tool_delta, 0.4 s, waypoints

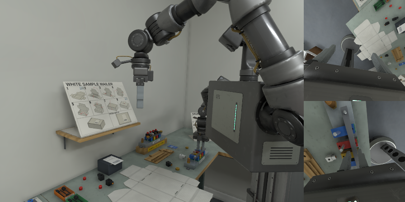R 379 508 1278, -1 100 0, 82 1 -57, 21. L -41 83 630, 0 100 0, -8 0 100, 110. Camera 605, 0 12 99, 100 -3 0

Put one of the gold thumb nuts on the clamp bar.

R466486470499499469521 L500499500
